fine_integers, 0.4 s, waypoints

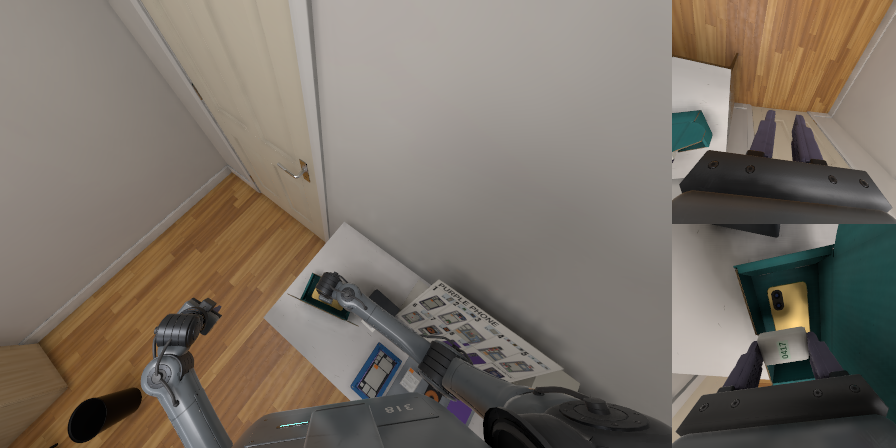R 293 6 923, 0 0 -100, -87 49 0, 61. L 274 383 1106, 27 16 -95, 60 74 30, 26. Base. Head -7 69. Camera 216 -7 1863, 36 -4 -93, -12 -99 0
29276,590,92277,-15841,27123,44,6119,27443,38280,110573,9981,27398,3603,2570,0,0,0,-1217,11999

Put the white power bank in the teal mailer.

28355,2015,87660,-16182,26908,-103,5137,27448,38302,110581,9982,27397,3604,2570,2,-1,1,-1218,11996
